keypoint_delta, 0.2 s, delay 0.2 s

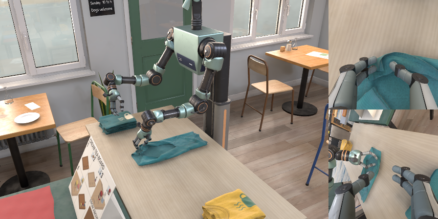R -318 839 1739, 29 69 -66, -69 64 36, 40, tips 0 -29 146, 12 28 147, -12 28 147. L -176 988 1568, -27 92 29, 82 6 56, 27, tips 0 23 145, 12 -22 147, -12 -22 146. Base. Camera 1035, -2 43 90, 100 4 0

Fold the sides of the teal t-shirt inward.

R500500500503497498497503501t500500500i500500500m500500500 L496514501509501502501503499t500501500i500500500m500501500
